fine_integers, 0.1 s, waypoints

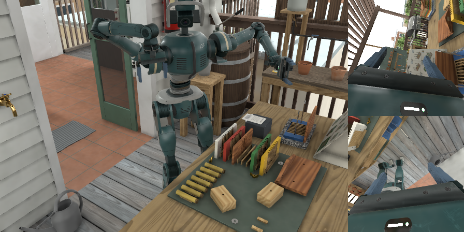R 351 -300 400, 0 0 -100, 0 -100 0, 110. L 440 421 330, 96 -27 0, 0 1 -100, 98. Base. Camera 1640 -691 920, -82 31 -47, 37 93 -3
35074,-29963,39976,-31407,-5,-10,11000,44000,42096,32996,-10614,14084,-14046,9781,0,0,0

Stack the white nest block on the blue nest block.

35061,-29948,40063,-31408,-5,-4,11000,44106,41840,32992,-10675,14047,-14079,9781,-36,-7,3
